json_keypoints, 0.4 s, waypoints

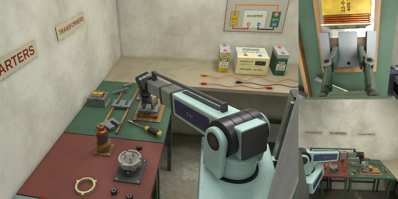R 458 -605 55, 0 -34 -94, -100 -1 0, 38. Base. Camera 167 666 890, 19 -84 -51, -98 -20 -3
{"arm": {"points": [457.9, -564.8, 168.2, 486.8, -604.9, 55.1, 429.2, -605.3, 55.2]}, "base": [0.0, 0.0, 0.000]}

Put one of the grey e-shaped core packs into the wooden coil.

{"arm": {"points": [457.8, -582.6, 165.9, 481.9, -623.0, 52.9, 434.1, -623.3, 52.9]}}
